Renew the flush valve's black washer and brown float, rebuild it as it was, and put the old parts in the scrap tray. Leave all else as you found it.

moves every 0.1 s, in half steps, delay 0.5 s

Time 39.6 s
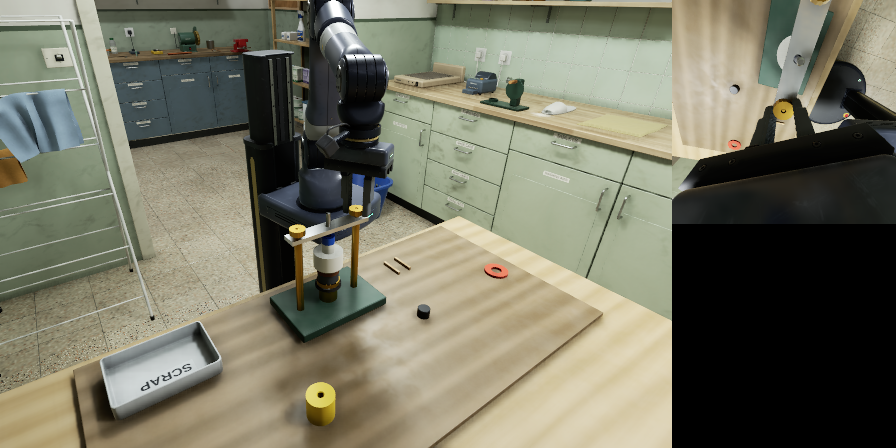C529 R506586419500600500402501520026e493507500

R500500500500610500500
R500500500500610500500
R500500500500612500500
R500500500500610500500
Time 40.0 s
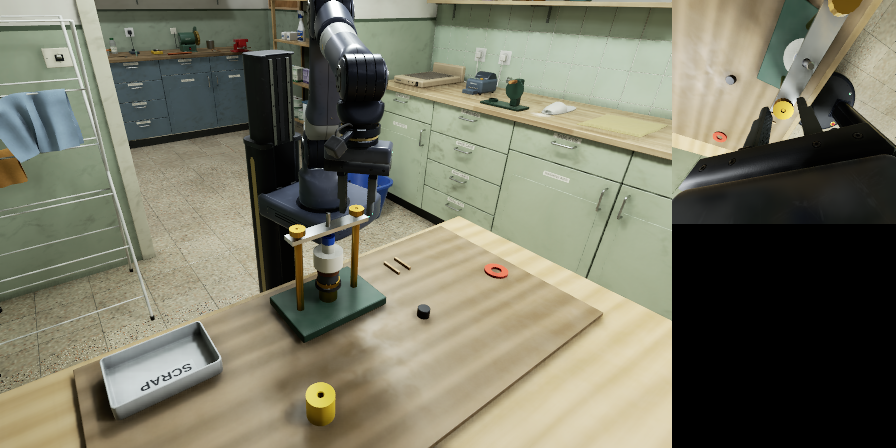C529 R506585419500600500408500539038e493507500

R500498500500610500500
R498498501500610500500
R498498501500612500500
R500500500500610500500
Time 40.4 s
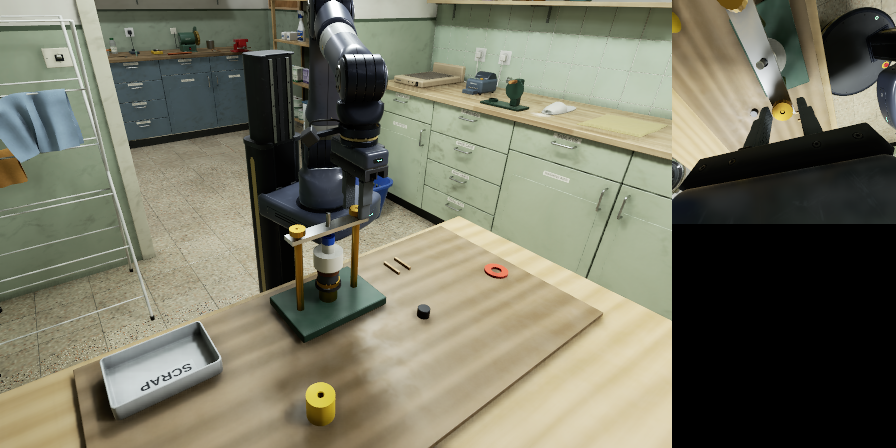C529 R506586419500600500467500594038e493507500

R501500502500610500500
R501500502500610500500
R498498501500610500500
R498498501500610500500
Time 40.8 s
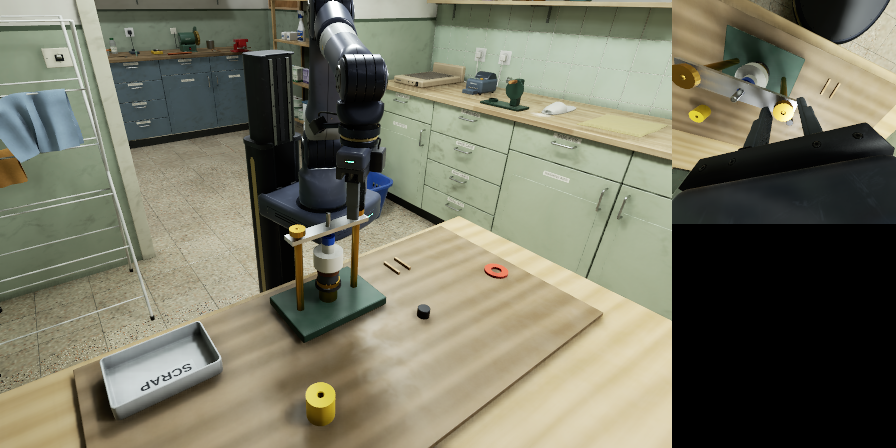C529 R506585419500600500549500587038e493507500

R498498501500612500500
R501500502500610500500
R500500500500608500500
R500500500498610501500
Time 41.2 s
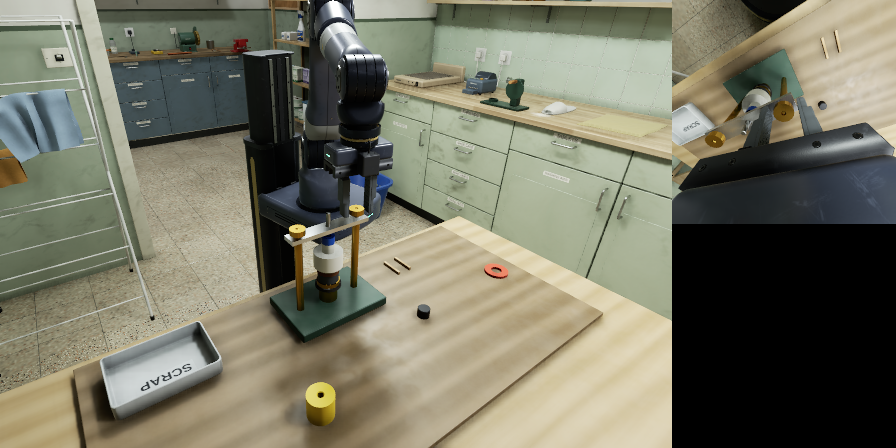C529 R506585419500600500597500524038e493508500

R498498501498612501500
R499498503500612500500
R498500501500608500500
R500500500500610500500
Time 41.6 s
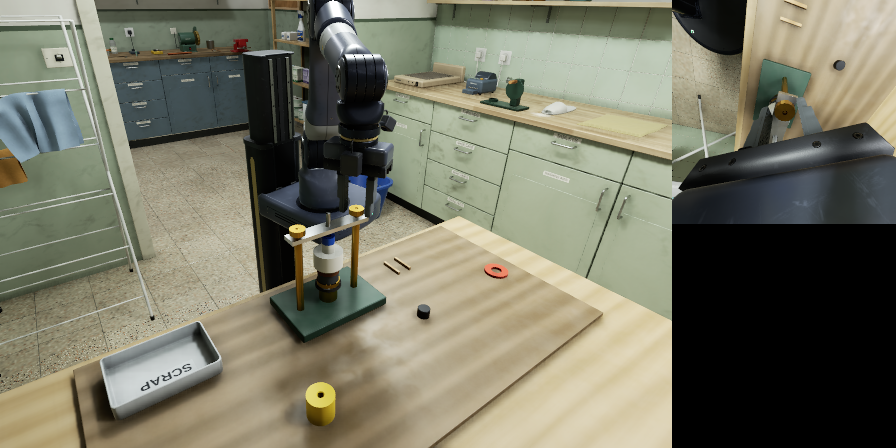C529 R506586419500600500583500444038e493508500

R500498500499612498500
R501498502498610501500
R499500503500608500500
R500500500500610500500
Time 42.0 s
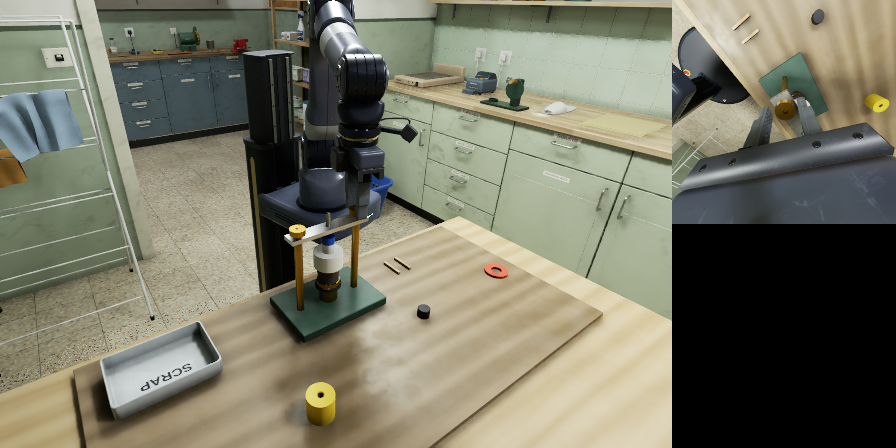C529 R506586419500600500514500401038e493508500

R498498501500604500500
R500498500500566500500
hold
R498500501500504500500
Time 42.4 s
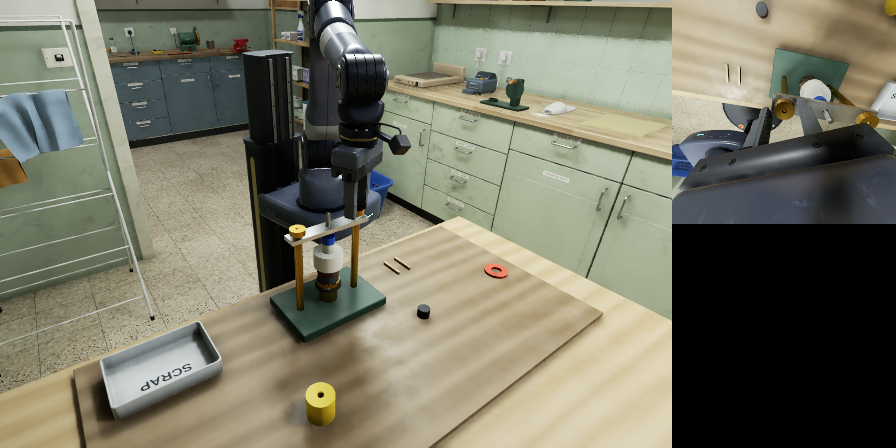C529 R506585419500600500437500422038e493507500

R499500503500500500479
hold
hold
hold
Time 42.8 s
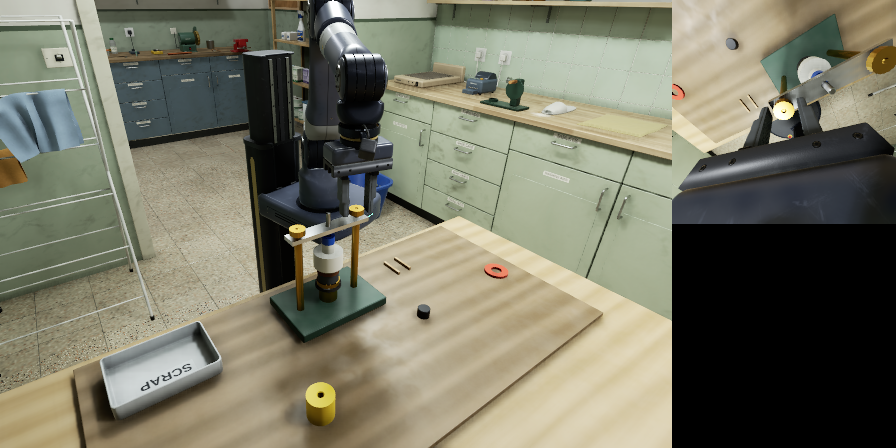C529 R506585418500600500407500462038e493508500

hold
hold
hold
hold
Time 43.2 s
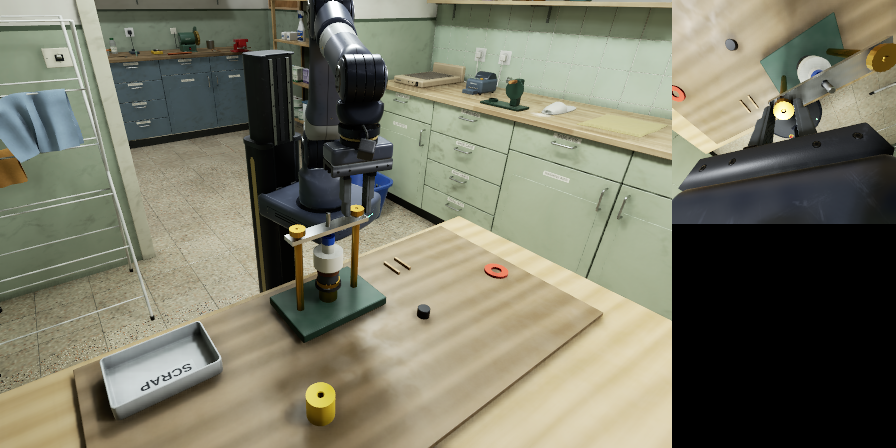C529 R506585419500600500407500463027e493507500

R500500500500456500500
R498498501500412500500
R498500501500398500500
R498500501500398500500
R498500501500396500500
R499498503500394500500
R499498503500396500500
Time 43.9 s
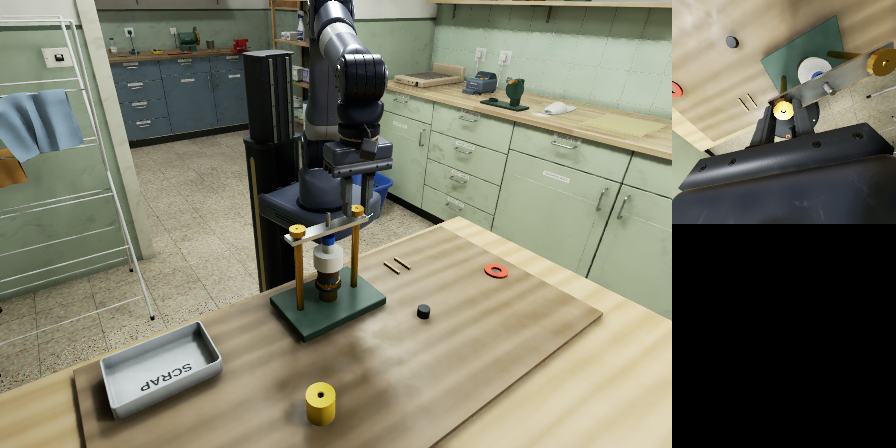C529 R506585419500600500418500442026e493508500

R501498502500396500500
R501498502500396500500
R501500502500394500500
R500498504500396500500
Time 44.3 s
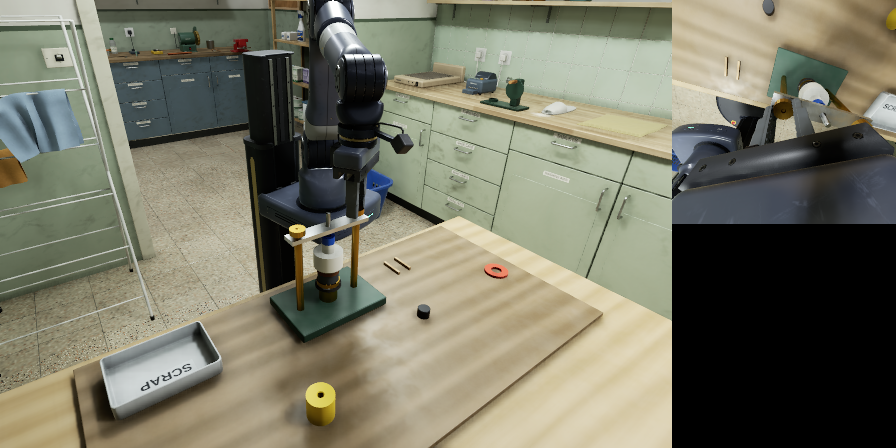C529 R506585418500600500482500402026e493507500

R500498504500398500500
R500500504502396499500
R499500503503396501500
R499498503501396502500
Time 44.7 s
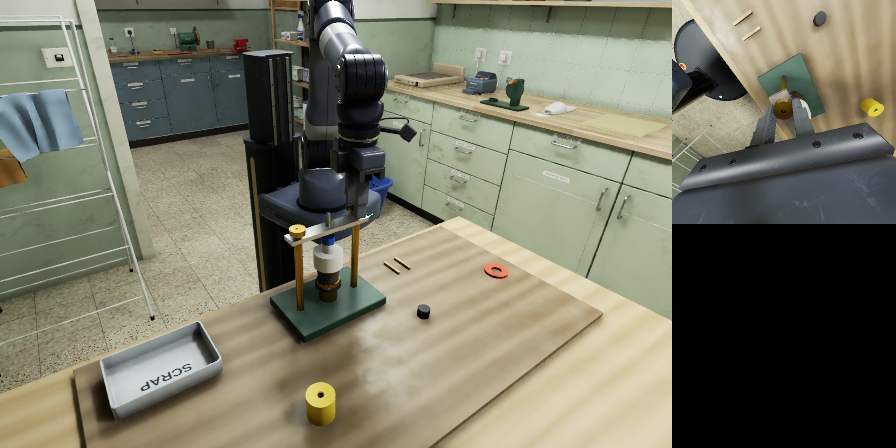C529 R506585418500600500557500418026e493508500

R499498503500396500500
R499498503501396502500
R499496503501396502500
R499496503500396500500
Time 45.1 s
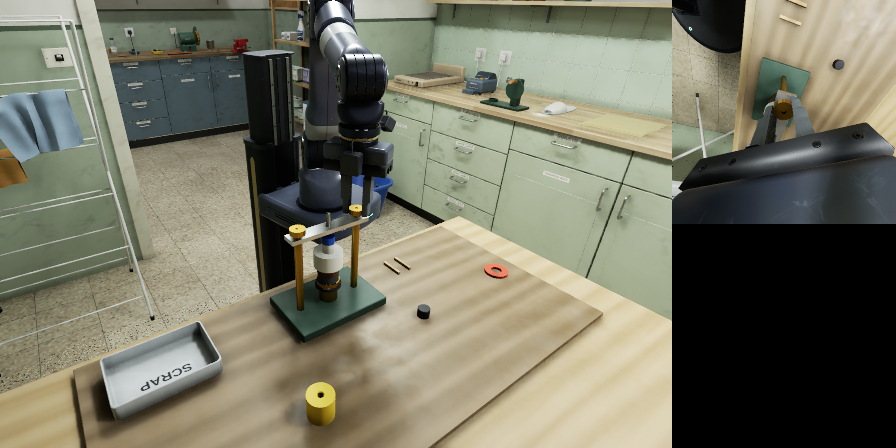C529 R506585418500600499598500482025e493508500

R499496503500394500500
R500498504500394500500
R500498504500396500500
R499498503500398500500
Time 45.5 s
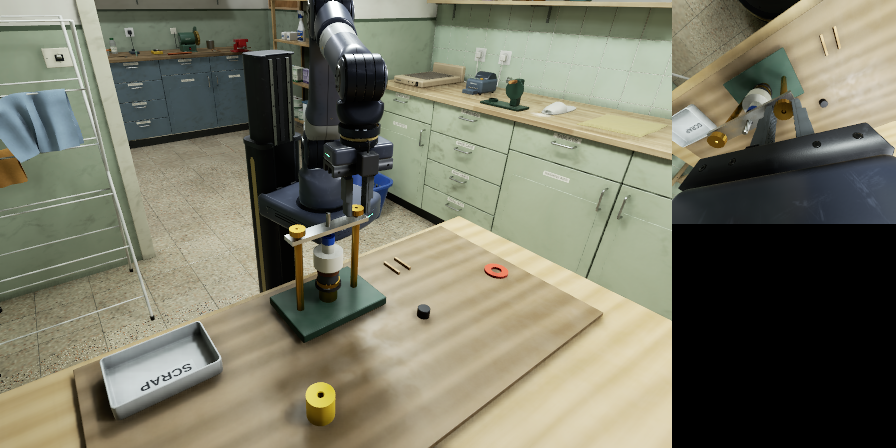C529 R506585418500600500582500557025e493508500

R499496503501402502500
R499496503501438502500
hold
hold
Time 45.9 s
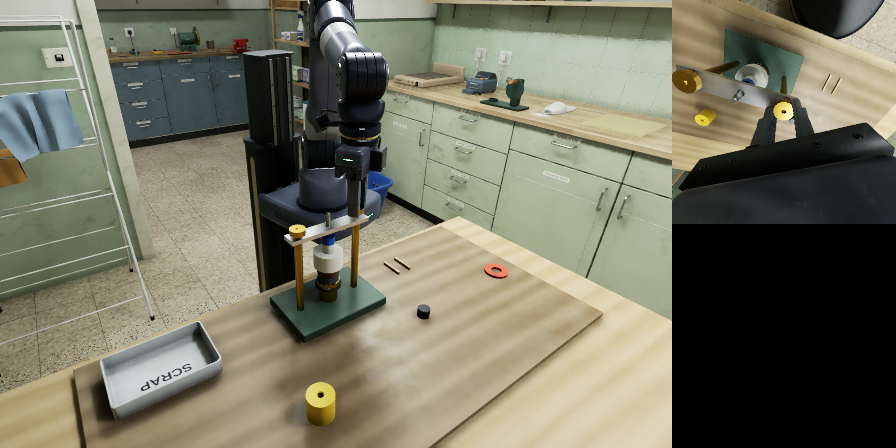C529 R506585418500600499518501598025e493507500

hold
R499486503500502500500
R499470503500506500500
R501460502500518500500
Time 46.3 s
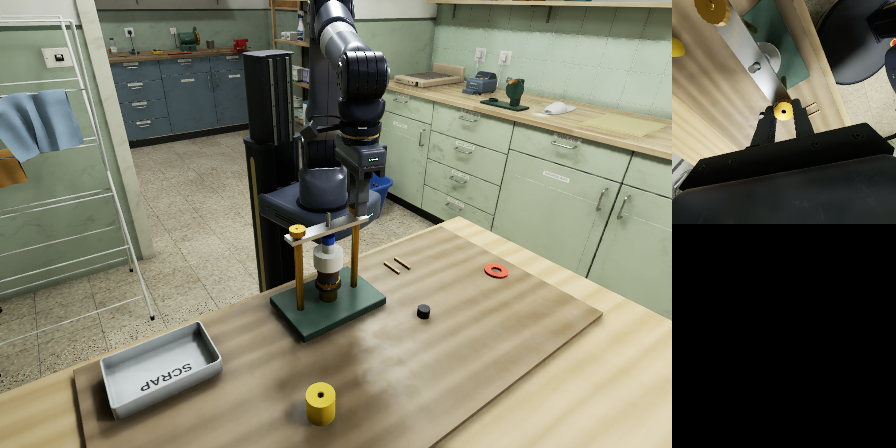C529 R506584418500600500462500593025e493507500

R504460500500530500500
R511468498500536500500
R517478497499538498500
R523490496500536500500
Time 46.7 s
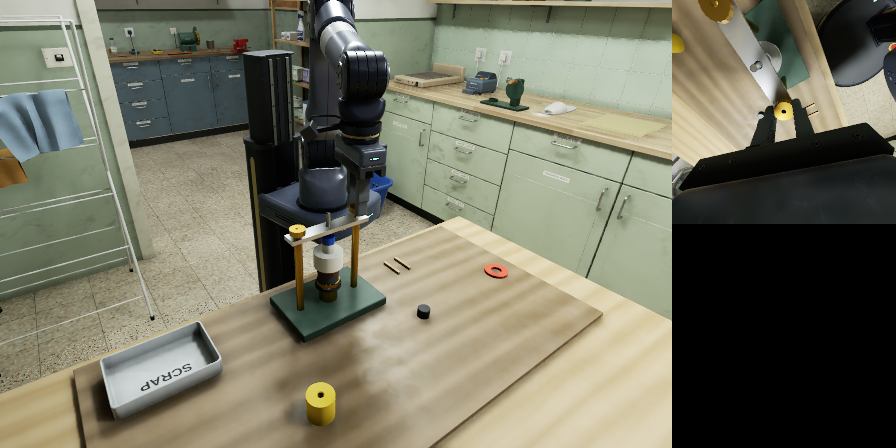C529 R506583418500600500463500593025e493507501

R528494496500536500500
R528498496500532500500
R526502497499530498500
R526512497499532498500
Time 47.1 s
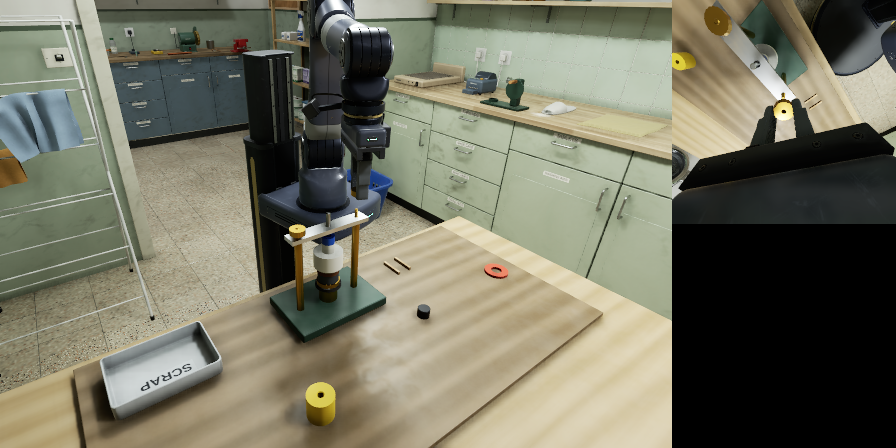C529 R508575418500600500485500599025e494507501

R528518496500534500500
R530524496500536500500
R530528496500536500500
R530532496500536500500
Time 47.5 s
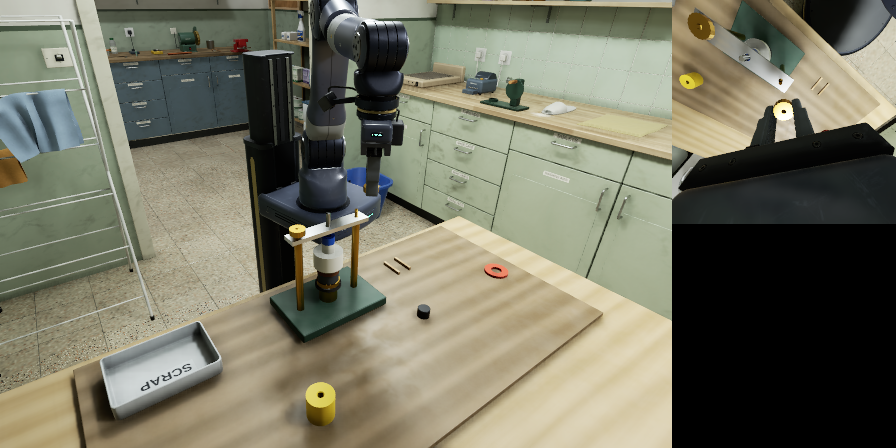C529 R514574417500600500511500599025e496508500

R529536495499536498500
R529540495499536498500
R529542495500536500500
R532544495500536500500
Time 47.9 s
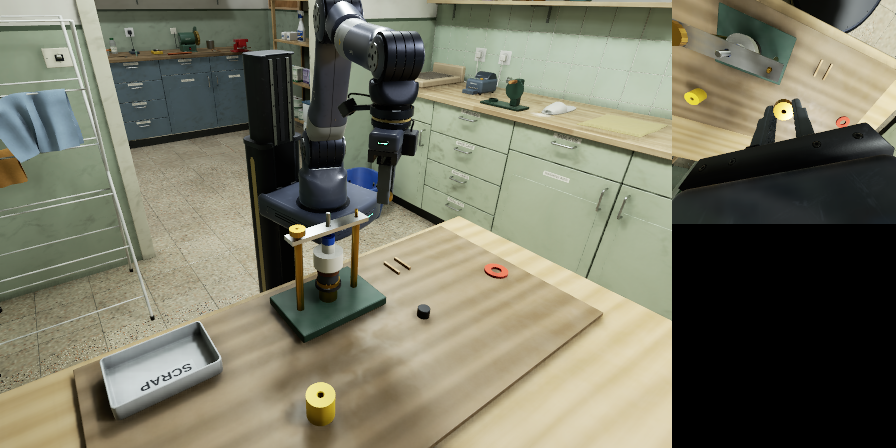C529 R520579416500600500537500593025e498509497

R532544495500536500500
R529546495499536498500
R528546496499536498500
R530550496500536500500
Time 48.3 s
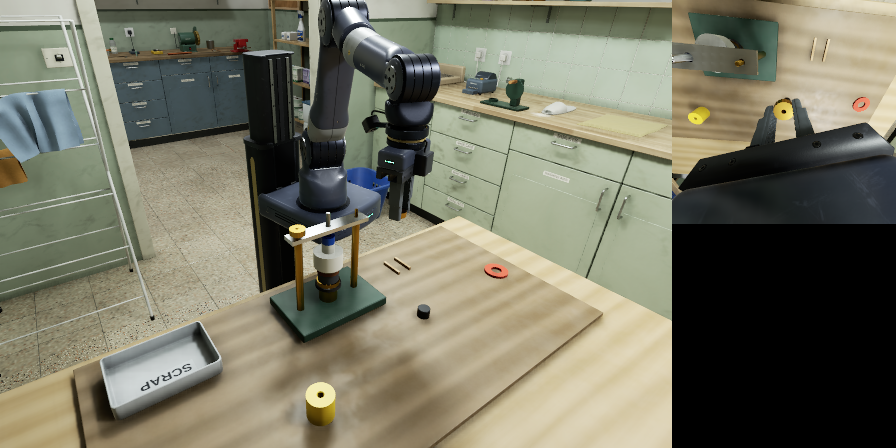C529 R527587415500600500561500580025e501512493

R530550496500536500500
R529550495500536500500
R529548495499536498500
R529548495499536498500
